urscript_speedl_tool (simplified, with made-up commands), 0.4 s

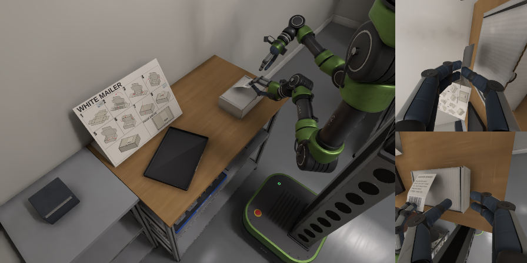R 342 777 1023, -42 90 -14, 54 37 76, 34, tips 0 -26 145, 12 25 147, -12 25 147. L 272 778 893, -73 21 65, 16 98 -14, 0, tips 0 7 144, 12 -5 146, -12 -6 146. Base. Camera 929, 1 79 61, 100 -1 0

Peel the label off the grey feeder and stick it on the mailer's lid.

right: speedl(in_tool([0.000, -0.002, 0.000, 0.00, 0.00, 0.00]), a=5)
right: rq_move(185)
right: set_thumb([0.000, 0.000, 0.000])
right: set_index([0.000, 0.000, 0.000])
right: set_middle([0.000, 0.000, 0.000])
left: speedl(in_tool([0.001, 0.034, 0.018, -0.01, -0.04, -0.03]), a=5)
left: rq_move(255)
left: set_thumb([0.000, 0.000, 0.000])
left: set_index([0.000, 0.000, 0.000])
left: set_middle([0.000, 0.000, 0.000])
set_base([0.000, 0.000, 0.000])
